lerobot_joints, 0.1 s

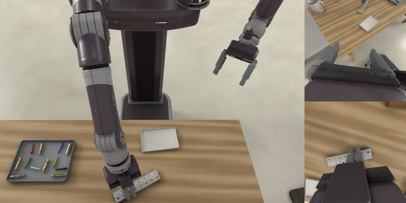R joints -12 95 -12 53 -162 -19 152, 672 -32 36, 40 19 -90, 42 -91 -1, 8. L joints 65 29 42 114 84 49 -19, 308 319 176, 62 -44 -65, -68 -72 -17, 94. Torso joints 814. Camera 819 28 720, -59 2 -81, 1 100 1
{"right_j1.pos": -12.3, "right_j2.pos": 95.0, "right_j3.pos": -11.8, "right_j4.pos": 52.6, "right_j5.pos": -162.5, "right_j6.pos": -19.3, "right_j7.pos": 152.5, "right_grip.pos": 8, "left_j1.pos": 64.8, "left_j2.pos": 29.0, "left_j3.pos": 42.2, "left_j4.pos": 113.6, "left_j5.pos": 84.4, "left_j6.pos": 49.1, "left_j7.pos": -19.1, "left_grip.pos": 100, "t1.pos": 813.8}

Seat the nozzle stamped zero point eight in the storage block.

{"right_j1.pos": -12.0, "right_j2.pos": 88.3, "right_j3.pos": -10.3, "right_j4.pos": 61.1, "right_j5.pos": -158.9, "right_j6.pos": -16.4, "right_j7.pos": 148.5, "right_grip.pos": 9, "left_j1.pos": 64.8, "left_j2.pos": 29.0, "left_j3.pos": 42.2, "left_j4.pos": 113.6, "left_j5.pos": 84.4, "left_j6.pos": 49.1, "left_j7.pos": -19.2, "left_grip.pos": 100, "t1.pos": 813.8}
